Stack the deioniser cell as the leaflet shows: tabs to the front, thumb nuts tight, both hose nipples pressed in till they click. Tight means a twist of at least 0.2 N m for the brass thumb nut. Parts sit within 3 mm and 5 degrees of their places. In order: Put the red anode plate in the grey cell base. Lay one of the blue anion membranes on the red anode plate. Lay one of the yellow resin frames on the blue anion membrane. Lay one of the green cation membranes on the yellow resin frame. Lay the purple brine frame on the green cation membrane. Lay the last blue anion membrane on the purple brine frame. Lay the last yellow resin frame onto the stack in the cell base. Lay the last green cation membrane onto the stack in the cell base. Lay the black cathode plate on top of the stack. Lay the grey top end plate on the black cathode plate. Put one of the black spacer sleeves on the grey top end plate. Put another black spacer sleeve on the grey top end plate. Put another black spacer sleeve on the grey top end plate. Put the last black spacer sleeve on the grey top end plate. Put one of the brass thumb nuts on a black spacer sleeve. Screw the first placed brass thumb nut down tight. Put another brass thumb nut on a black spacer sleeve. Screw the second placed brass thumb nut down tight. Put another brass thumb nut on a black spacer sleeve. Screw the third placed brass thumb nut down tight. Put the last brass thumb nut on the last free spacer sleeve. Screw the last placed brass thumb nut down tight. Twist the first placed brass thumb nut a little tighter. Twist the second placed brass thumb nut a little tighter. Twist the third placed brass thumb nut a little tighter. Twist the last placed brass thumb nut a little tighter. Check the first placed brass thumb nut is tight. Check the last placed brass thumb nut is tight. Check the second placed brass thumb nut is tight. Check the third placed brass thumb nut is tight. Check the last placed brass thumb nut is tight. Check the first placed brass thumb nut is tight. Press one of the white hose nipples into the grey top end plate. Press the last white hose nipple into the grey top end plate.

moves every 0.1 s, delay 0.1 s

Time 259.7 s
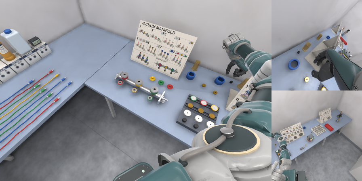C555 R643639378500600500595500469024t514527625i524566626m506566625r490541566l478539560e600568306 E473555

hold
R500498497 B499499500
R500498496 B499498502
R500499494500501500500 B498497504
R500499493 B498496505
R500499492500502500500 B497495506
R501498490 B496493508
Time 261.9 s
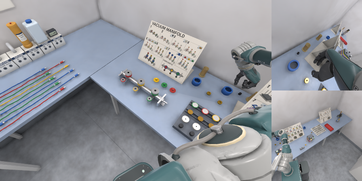C555 R646639356501600500588500453024t514527625i524566626m506566625r490541566l478539560e611551294 E473555

R500499481500504500500 B491484520
R500499480500504500500 B491484520
R499498480500504500500 B491484519
R499499482499503500500 B491485519
R499499483499503500500e502496494 B492486518
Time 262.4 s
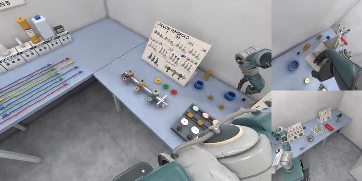C555 R646639347500600500585500447024t514527625i524566626m506566625r490541566l478539560e612544290 E473555

R498499483500503500500 B493486518
R498499484500504500500 B493486516
R499499485500503500500 B493487516
R498500485500503500500 B493488514
R498499486500503500500 B494489514
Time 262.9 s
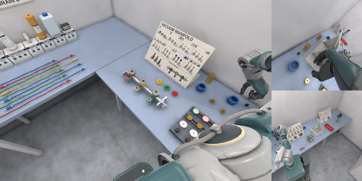C555 R646639339500600500582500443024t514527625i524566626m506566625r490541566l478539560e613540287 E473555

R497499488 B494490512
R498499489500502500500 B495491511
R498499490500502500500 B495493509
R499499491500502500500 B496494508
R498500493 B497495507
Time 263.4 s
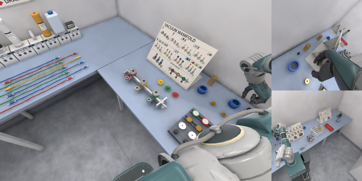C555 R646638334501600500580499440024t514527625i524566626m506566625r490541566l478539560e612537285 E473555

R498499494500501500500 B498495506
B499497504
R499499498
hold
hold
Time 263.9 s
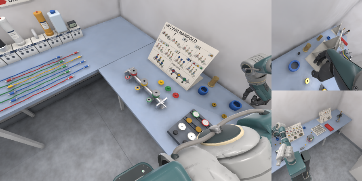C555 R645639332500600500579500439024t514527625i524566626m506566625r490541566l478539560e612536285 E473555

hold
hold
R501501500499496500500t501499500i500501500m500501500
R502502502497491499500i500502500m500502500
R504504503495487499500
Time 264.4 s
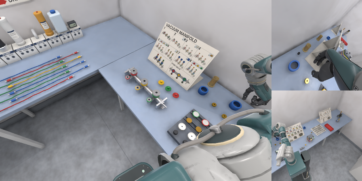C555 R646639332500600499581499441025t515527625i524566626m506566625r490541566l478539560e612536285 E473555

R505505504495484498500
R506506505494482498500
R505506505494481498500
R506506505494481498500
R506506505494481498500
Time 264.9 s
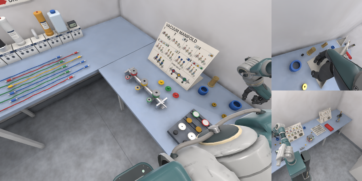C555 R649642334505599490594492467027t515526625i524568626m506568625r490541566l478539560e612538287 E473555

R506506505494481499500
R506507505494481499500
R506507504494481498500
R506507504494481498500
R507507504494480498500
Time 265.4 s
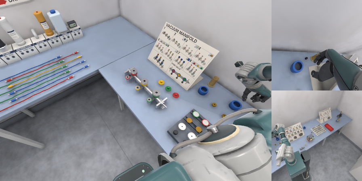C555 R653645337512598481599488501027t515526625i524568626m506568625r490541566l478539560e612540288 E473555

R508507504494480498500
R508509504494481498500
R510510503494481498500
R513514502494482498500
R516516500494484498500
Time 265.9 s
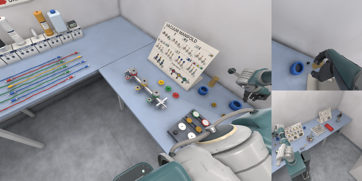C555 R657650339521595477594487532027t515526625i524568626m506568625r490541566l478539560e612542289 E473555

R517517497496488499500
R519516495498493500500
R519517494
R518517494
R516515494
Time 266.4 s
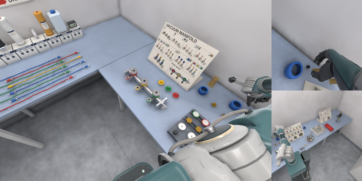C555 R668659338526593475587489549027t515526625i524568626m506568625r490541566l478539560e611550292 E473555

R515513494
R512511494
R510510495
R507507496
R506505497
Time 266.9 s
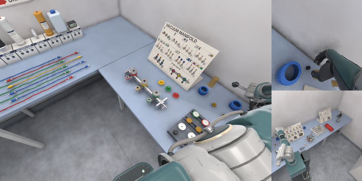C555 R675666336526593475587489549027t515526625i524568626m506568625r490541566l478539560e610557293 E473555

R503503498
R501502498
hold
hold
hold
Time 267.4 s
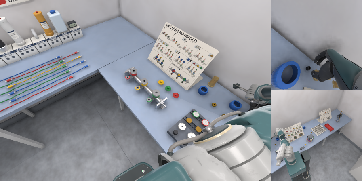C555 R676667335526593475587489549027t515526625i524568626m506568625r490541566l478539560e610559293 E473555

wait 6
R498499500
hold
hold
hold
hold
R499501499
R499504499
